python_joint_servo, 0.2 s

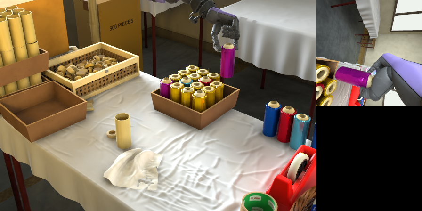R joints -13 33 65 8 -40 -63, 736 112 227, 58 -48 -66, 64 77 1, 22, tips 15 14 122, 16 69 123, 7 33 76, -8 29 69, -17 31 61. Torso joints 361. Base. Camera 1470 -937 739, -62 60 -50, 70 71 -2
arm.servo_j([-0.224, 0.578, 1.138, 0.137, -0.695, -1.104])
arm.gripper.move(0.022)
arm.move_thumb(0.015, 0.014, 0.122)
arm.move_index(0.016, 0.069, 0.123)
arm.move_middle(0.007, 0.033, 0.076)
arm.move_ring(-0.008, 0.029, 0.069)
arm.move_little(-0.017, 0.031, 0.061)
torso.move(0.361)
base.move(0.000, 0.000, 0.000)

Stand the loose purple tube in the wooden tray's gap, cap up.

arm.servo_j([-0.221, 0.582, 1.122, 0.134, -0.693, -1.103])
arm.gripper.move(0.007)
arm.move_thumb(0.015, 0.018, 0.121)
arm.move_index(0.016, 0.061, 0.122)
arm.move_ring(-0.009, 0.029, 0.068)
arm.move_little(-0.017, 0.031, 0.063)
